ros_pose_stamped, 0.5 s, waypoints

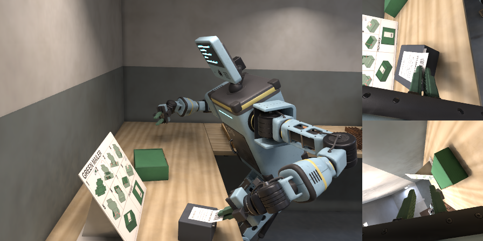R 457 -320 192, 55 81 -21, -28 -5 -96, 30. L 380 532 91, 41 -66 -63, -58 34 -74, 6. Base. Camera 735 1325 631, -24 -94 -25, -97 24 3
right_pose: {position: {x: 0.4568, y: -0.3202, z: 0.1921}, orientation: {x: -0.715, y: 0.303, z: -0.127, w: 0.617}}
right_gripper: {position: 0.0301}
left_pose: {position: {x: 0.3799, y: 0.5316, z: 0.0911}, orientation: {x: -0.380, y: 0.817, z: -0.430, w: 0.054}}
left_gripper: {position: 0.0056}
base: {forward: 0.0000, left: 0.0000, turn_left: 0.000}

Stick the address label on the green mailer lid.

right_pose: {position: {x: 0.4592, y: -0.3197, z: 0.1912}, orientation: {x: -0.715, y: 0.306, z: -0.130, w: 0.615}}
left_pose: {position: {x: 0.3824, y: 0.5305, z: 0.0842}, orientation: {x: -0.386, y: 0.820, z: -0.420, w: 0.049}}
left_gripper: {position: 0.0000}
base: {forward: 0.0003, left: -0.0002, turn_left: 0.000}
